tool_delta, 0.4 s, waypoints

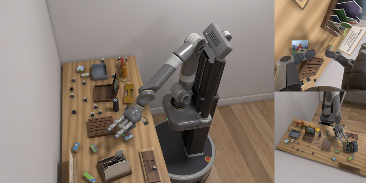R -74 1346 1006, -49 76 -43, -48 -65 -59, 28, tips 0 -27 158, 30 125 157, 0 25 160, -30 124 157. Base. Camera 1433, 1 71 71, 100 -1 0

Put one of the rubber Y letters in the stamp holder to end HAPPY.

R446496502499492557499t500499500i500500500m500500500r500500501 B500500499
